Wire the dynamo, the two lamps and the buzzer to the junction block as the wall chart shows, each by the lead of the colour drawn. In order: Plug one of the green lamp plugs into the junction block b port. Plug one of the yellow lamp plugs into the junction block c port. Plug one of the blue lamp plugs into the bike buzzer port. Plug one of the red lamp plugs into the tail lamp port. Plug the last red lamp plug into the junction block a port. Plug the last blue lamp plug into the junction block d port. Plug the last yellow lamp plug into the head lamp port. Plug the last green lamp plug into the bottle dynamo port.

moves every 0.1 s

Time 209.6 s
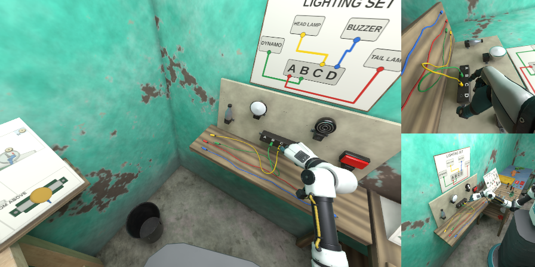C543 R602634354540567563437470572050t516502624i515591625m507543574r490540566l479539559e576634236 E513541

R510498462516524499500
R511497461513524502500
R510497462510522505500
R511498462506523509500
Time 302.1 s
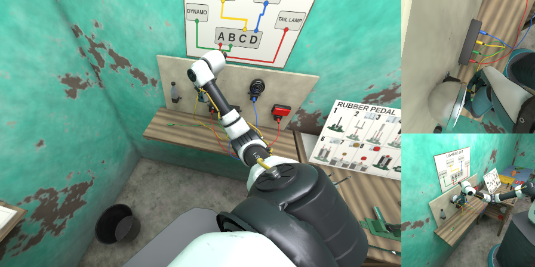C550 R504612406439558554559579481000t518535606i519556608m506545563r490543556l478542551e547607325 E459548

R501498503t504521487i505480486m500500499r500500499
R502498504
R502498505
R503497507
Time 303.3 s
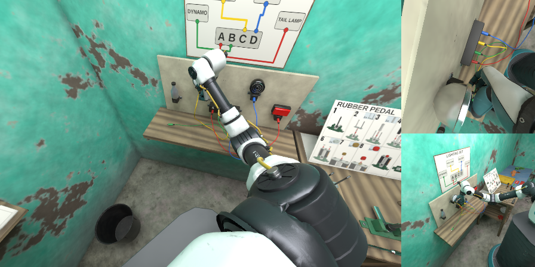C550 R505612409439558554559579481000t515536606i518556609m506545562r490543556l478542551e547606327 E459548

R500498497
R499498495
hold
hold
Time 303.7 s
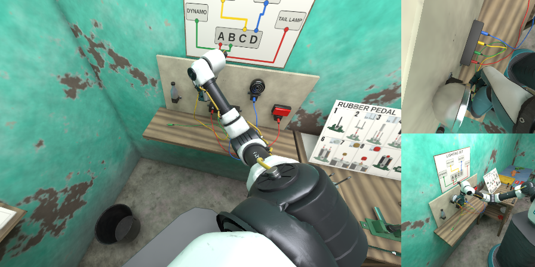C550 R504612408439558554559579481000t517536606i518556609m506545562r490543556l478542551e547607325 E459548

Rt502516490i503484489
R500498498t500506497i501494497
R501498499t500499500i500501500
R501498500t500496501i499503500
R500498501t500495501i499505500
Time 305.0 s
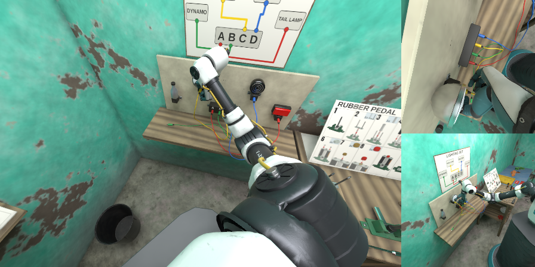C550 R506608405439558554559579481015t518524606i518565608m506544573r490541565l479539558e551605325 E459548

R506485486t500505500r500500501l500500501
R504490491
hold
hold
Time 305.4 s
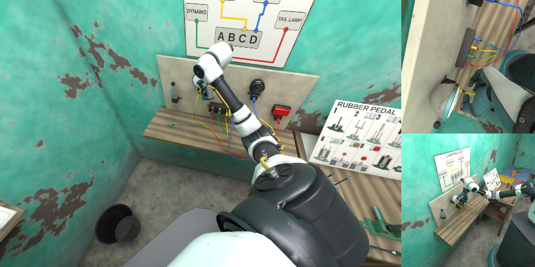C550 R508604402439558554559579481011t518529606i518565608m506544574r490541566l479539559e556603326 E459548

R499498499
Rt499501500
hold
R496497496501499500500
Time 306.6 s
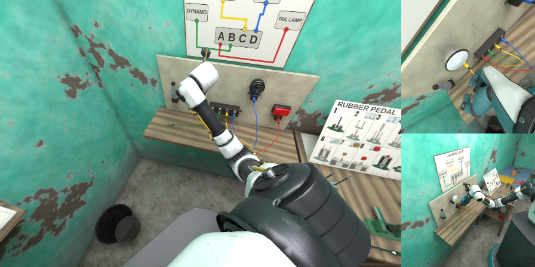C550 R490602393427551546568560542010t517530606i518565608m506544574r490541566l479539559e543618314 E459548

R469502488518481486500
R468504488517481484500
R465506489516480483500
R464511491514480482500
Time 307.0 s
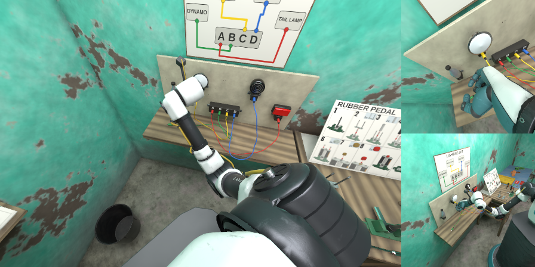C550 R476606389428558538562531572010t517530606i518565608m506544574r490541566l479539559e526626303 E459548

R464516492512480481500
R467524495510480480500
R472533499508479480500
R482542505506479480500
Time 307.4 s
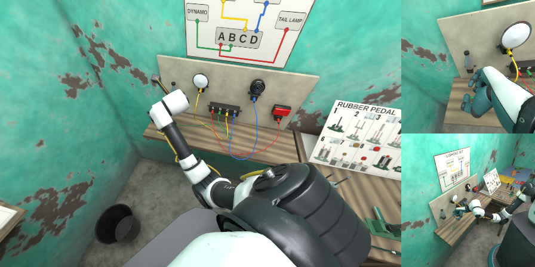C550 R464618388437574526542505590010t517530606i518565608m506544574r490541566l479539559e515628295 E459548

R495548512504479480500
R506550517502480482500
R515548519501482484500
R519543518500485487500
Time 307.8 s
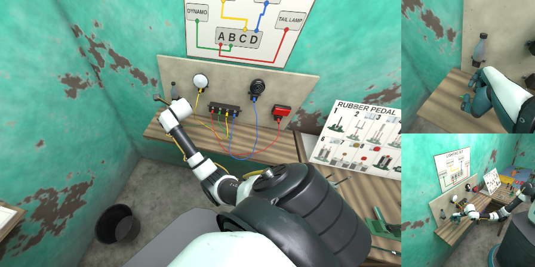C550 R466638394451586513518495598010t517530606i518565608m506544574r490541566l479539559e522628297 E459548

R520536516499488491500
R517529513499492494500
R512522509500496496500
R507513504
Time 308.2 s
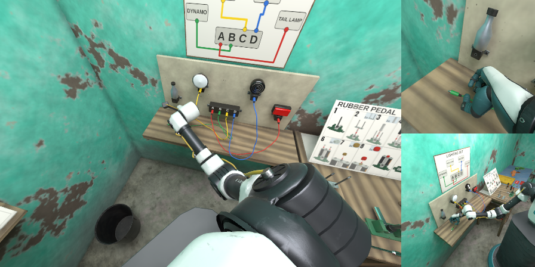C550 R473652399459591506504495600010t517530606i518565608m506544574r490541566l479539559e528627301 E459548

hold
R500499499500500500500
hold
hold
R493504499
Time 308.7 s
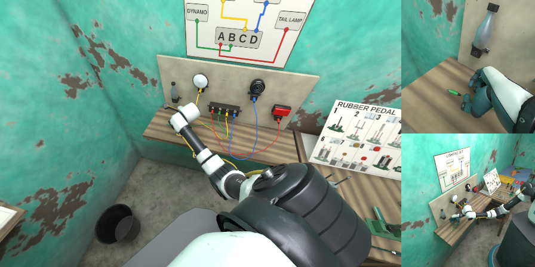C550 R474653400460591506504495600010t517530606i518565608m506544574r490541566l479539559e529627302 E459548

R485511499500499500500
R482517499
R485519499
R490517499
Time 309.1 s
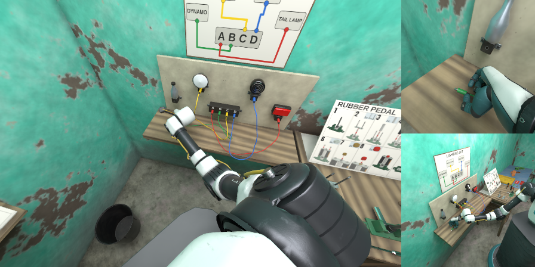C550 R468659400460591505503495600010t517530606i518565608m506544574r490541566l479539559e523626301 E459548

R495513498
R499507498
hold
Rt500499501
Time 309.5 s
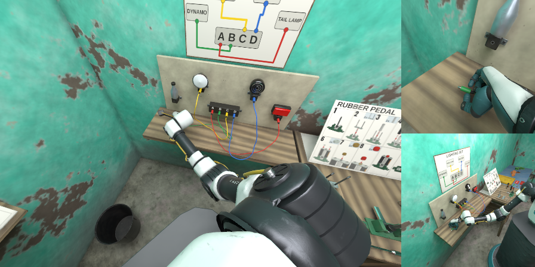C550 R466664400459591506503495600009t518531605i518565608m506544574r490541566l479539559e521626301 E459548

Rt500498501
Rt499503501i500495500
hold
Rt500503501i501495500
Rt500502501i501495500
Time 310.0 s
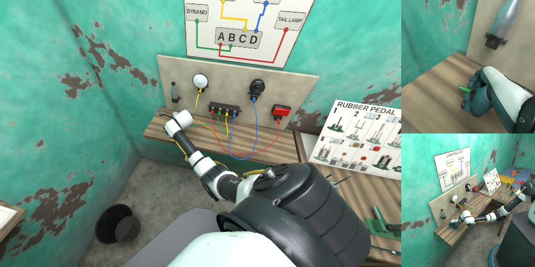C550 R466664400459591506503495600004t518533606i518560608m506544574r490541566l479539559e521626301 E459548

Rt500502501i501495500
Rt499502501i500495500
Rt499499500i500499499
Rt499501499i500497498m500500498r500500498l500500499
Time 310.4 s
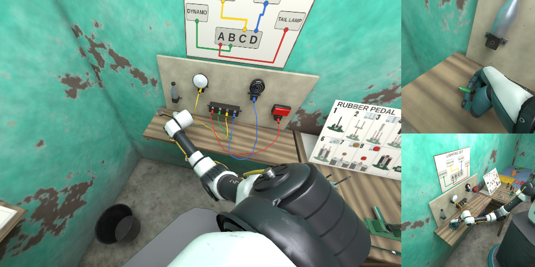C550 R466664400459591506503495600002t518534606i518557609m506544574r490541566l479539559e521626301 E459548

Rt500504498i501495497m500500497r500500497l501500497
Rm500500497
R501501498500499500500t500505499i501494497m500500497r500500497l501501497
Rm500500497r500500497
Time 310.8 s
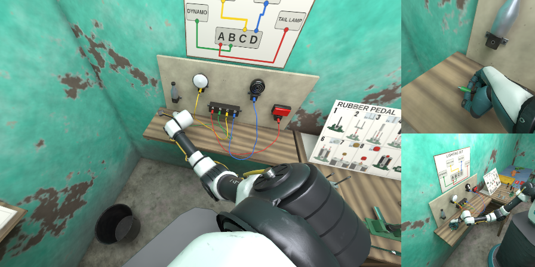C550 R466664400459591506503495600000t519535605i519556608m506544570r490540562l479539556e522626301 E459548

Rm500500497l500500498
Rm500500497r500500497l500500498
hold
R500500499500501500500t499506498i501493497m500500497r500501497l500501498
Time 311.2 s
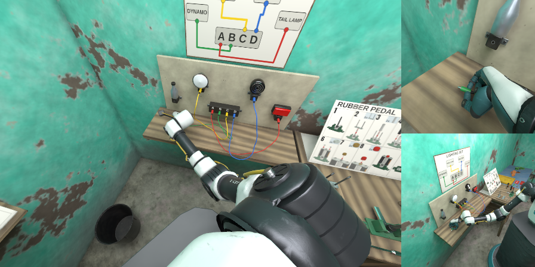C550 R466664400459591506503495600000t519535605i519556608m507544567r491540559l479540553e522626301 E459548

R499494499499503501500t500508496i502491495m500500497l500501498
R497487499497506502500t500509496
R497485500495513506500t501508497i502491496m500501498r499501499l500501499
R498488499493521509500t500505498i500494497r499501499l500501499
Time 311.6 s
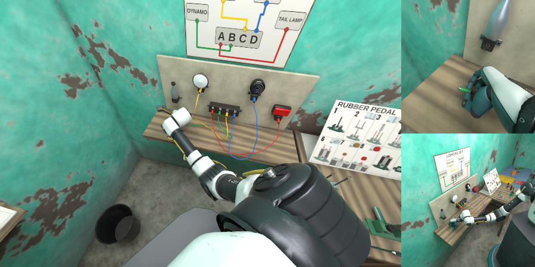C550 R465660400454589507517501599000t518535606i520556608m507544563r490542557l478541551e520626301 E459548

R498490499491525511500t500504498i500495498
R497490499490525512500r500501499
R498490499490525512500
R498490499490526512500t501505498
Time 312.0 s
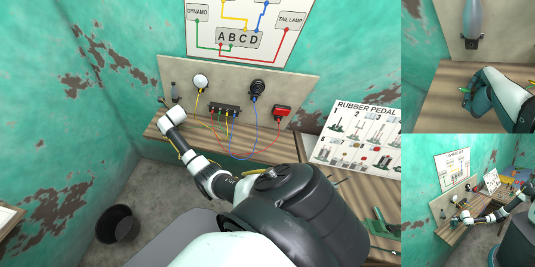C550 R464656401443581514550520584001t518535606i519556608m507545563r490543556l478542551e516625301 E459548

R497489499490526512500
R497489499489526511500
R497488499490526511500
R497488499490526512500
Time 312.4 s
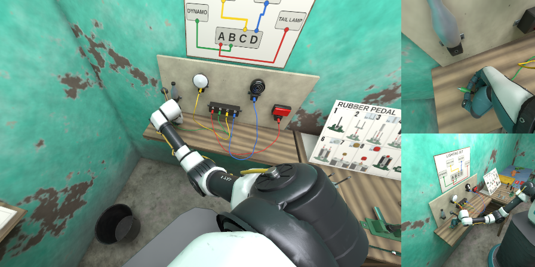C550 R463653401438575524570539560001t518534606i519556608m507545563r490543556l478542551e511622303 E459548

R497488499490525512500
R496486500490525512500
R496484499490526512500
R497482500489526512500
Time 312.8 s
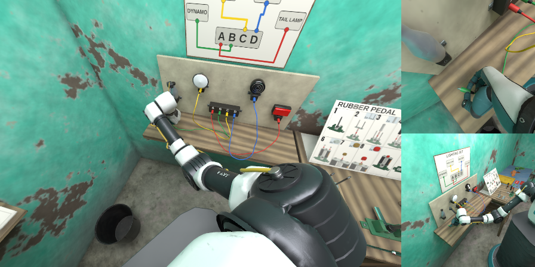C550 R461646402437567539577561519001t518534606i519556608m507545563r490543556l478542551e506618306 E459548

R497480500489525512500
R500478502490524511500t501506497
R507479506492522509500t501505498
R514482510493518508500t501506497
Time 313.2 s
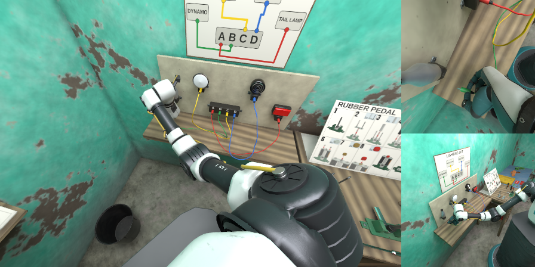C550 R463638404442564551567573486001t518534606i519556608m507545563r490543556l478542551e504612312 E459548

R515489513496510505500t501505498i501496498
R512495514498504502500
R506498508
hold
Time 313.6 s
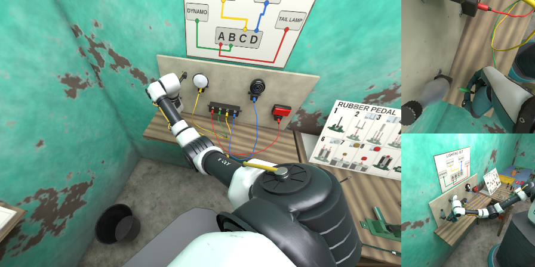C550 R467637409443563553564574479001t518534606i519556608m507545563r490543556l478542551e506608317 E459548

hold
hold
hold
R501499502
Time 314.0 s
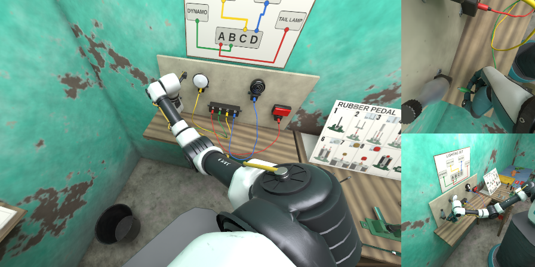C550 R467637409443563553564574479001t518534606i519556608m507545563r490543556l478542551e506608317 E459548

R502499505
R503498506
R503498505
R502498504
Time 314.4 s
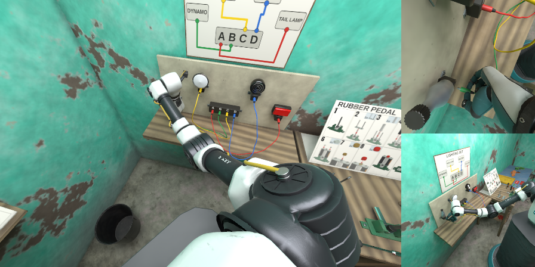C550 R468637412443563553564574479001t518534606i519556608m507545563r490543556l478542551e506607319 E459548

R501498504
R501498503
R501498502
R501498502
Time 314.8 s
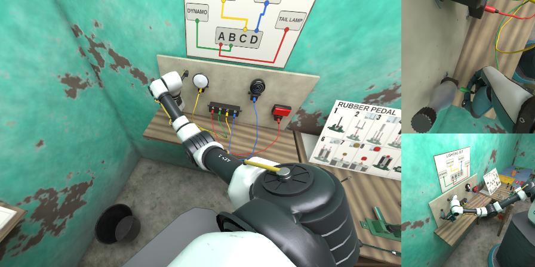C550 R468637414443563553564574479001t518534606i519556608m507545563r490543556l478542551e506605320 E459548

R501497502
R501498501
R501498501t502506497
R501498502t502507497i501494497
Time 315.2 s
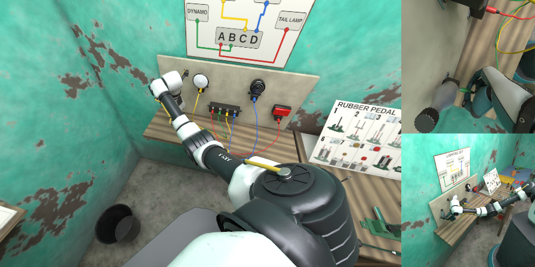C550 R469637415443563553564574479001t518535606i519556608m507545563r490543556l478542551e506604321 E459548

Rt502508496i501493496
Rt502509496i501492496
Rt502510495i501491495
Rt503511494i502491495
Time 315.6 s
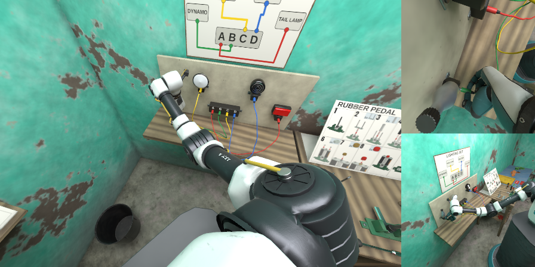C550 R469637415443563553564574479001t517535606i519556608m507545563r490543556l478542551e506604321 E459548

hold
Rt503513493i502489494
Rt503519488i503483488
R500498501t504521487i504481487
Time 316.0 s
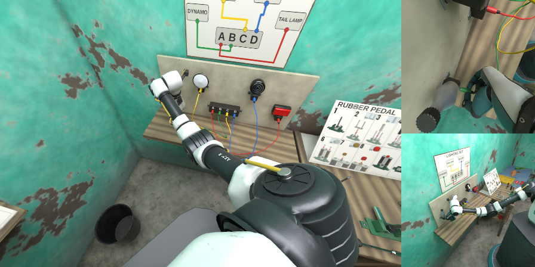C550 R469637415443563553564574479000t518535606i519556608m507545563r490543556l478542551e506604321 E459548

R501498502t504522486
R501498503
R502498504
R503498505
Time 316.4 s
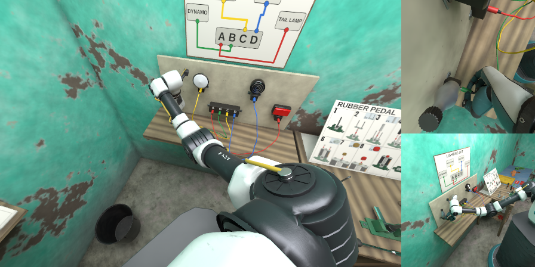C550 R468637416443563553564574479000t517536606i519556608m507545563r490543556l478542551e506603322 E459548

R504497507
R504497508
R504497509
R504497508
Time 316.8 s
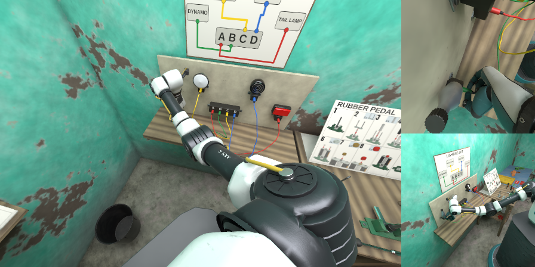C550 R469637418443564552564574479000t517536606i518556608m507545563r490543556l478542551e506601324 E459548

R504497507t504520488i505479485
hold
hold
R503498504501500500500
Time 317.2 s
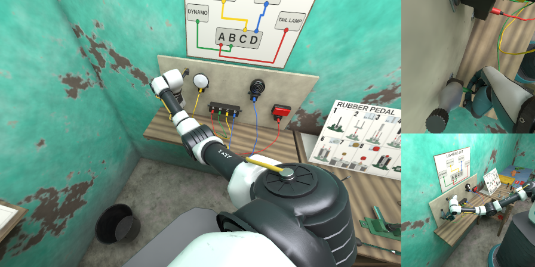C550 R469637418443563552564574479000t516536606i518556609m507545563r490543556l478542551e506601324 E459548

R502498501
R500498498
R500498496
R500498496
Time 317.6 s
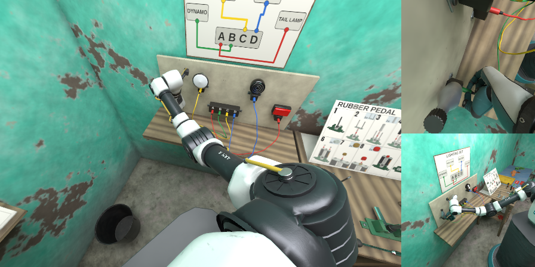C550 R469637417443563553564574480000t517535606i519555609m507545563r490543556l478542551e506603322 E459548

hold
R500498497
Rt503521486i505480485
Rt502517490i504484489
R500498498t500506497i501494497
R500498499t500499500i500501500
Rt500497500i500503500
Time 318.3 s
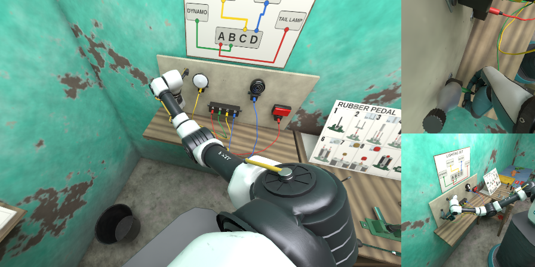C550 R469637417443563553564574480002t517534607i518556609m507545563r490543556l478542551e506603322 E459548

R500499500t500495500i499505500
R501499501t500492500i499510499m500499505r500500503l500498504
R501498501t500496500i499508499m500498507r500499504l500499503
R500497499t501500500i499503499m500498507r500498507l501498506
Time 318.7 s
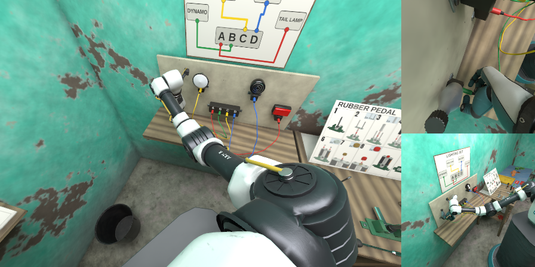C550 R469637417443563553564574479012t517527606i517566608m507543569r490542559l478540554e506602322 E459548

R500497497t500502500i500499500m500500506r500499504
R501496494r500501503l500500503
R503494491t500501500m500501503r500500502l500500502
R505491488r500500502
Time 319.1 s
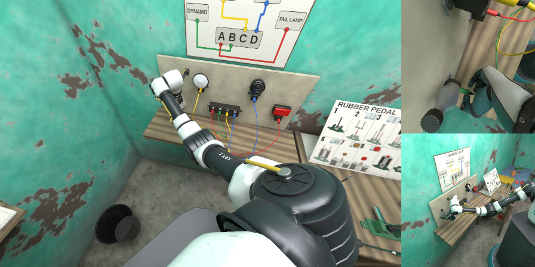C550 R469636415443563553564574480010t517529606i517564608m507543573r490542564l478539558e507604321 E459548

R507489486
R508488484r500499501l500500501
R507488484r500499501
R505492489r500499501
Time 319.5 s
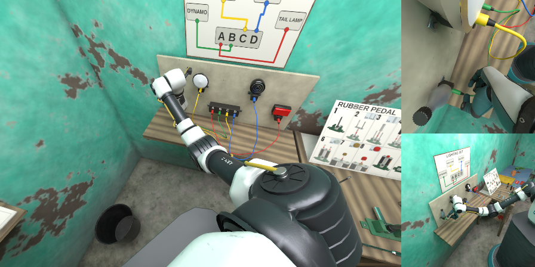C550 R473632409443563553564574480009t518530606i517564608m507544574r490540565l478539559e510609318 E459548

hold
Rl501500500
hold
R499496498
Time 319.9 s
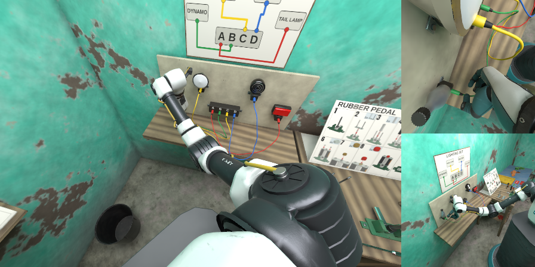C550 R473632409443563553564574479009t518530606i517564608m507544574r490540566l479539560e511610318 E459548

R500492491
R500486484
R493477480501500501500
R483469481502500501500
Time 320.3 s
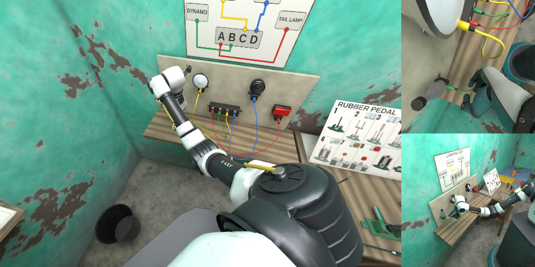C550 R471625403443562553563575480009t518530606i517564608m507544574r490540566l479539559e510611316 E459548

R473466484503500501500
R469468487503500501500
R470472489503500502500
R475478489
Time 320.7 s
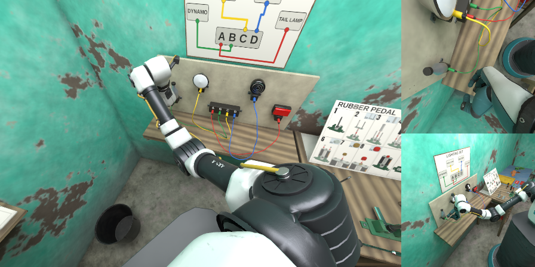C550 R459613398442559556562577483009t518530606i517564608m507544574r490540566l479539559e499607314 E459548

R482484490501500501500
R487488491501500501500
R493493494
hold
